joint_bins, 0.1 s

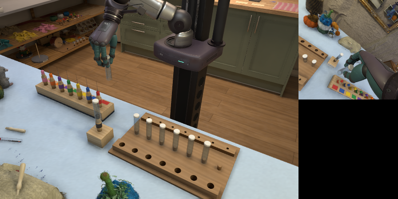R joints 58 64 105 104 -87 69 45, 560 38 270, 1 0 -100, 99 17 2, 13, tips 15 33 124, 23 60 125, 6 62 125, -10 43 56, -22 42 51. Torso joints 764. Base. Camera 1062 639 666, -63 -52 -58, -64 77 1

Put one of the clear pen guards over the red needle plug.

133 131 129 126 129 128 120 1 128 128 128 128 128 128 128 128 128 128 128 128 128 128 128 128 128 128 128
